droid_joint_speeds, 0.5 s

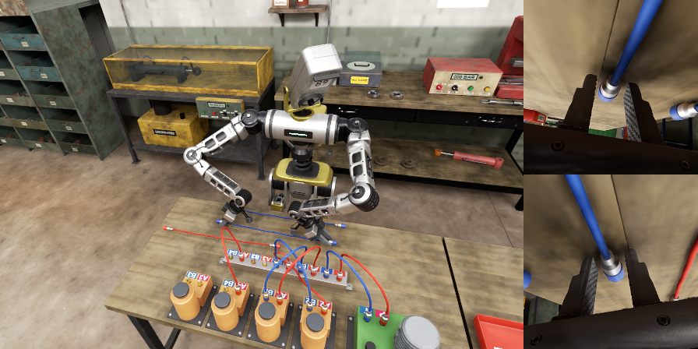R joints 57 52 -101 117 -136 101 -15, 301 -309 819, 0 -55 -83, 100 0 0, 29. L joints 73 14 -123 103 71 -102 11, 292 177 820, -2 68 -73, -100 -2 0, 29. Torso joints 468. Base. Camera 1146 200 1838, -74 -27 -62, -29 95 -6

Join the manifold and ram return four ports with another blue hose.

[0.04, 0.08, 0.06, 0.06, 0.07, -0.07, -0.04, 1.00, 0.04, 0.06, 0.08, 0.06, 0.03, 0.05, 0.00, 1.00, 0.000, 0.000, 0.000, 0.000]
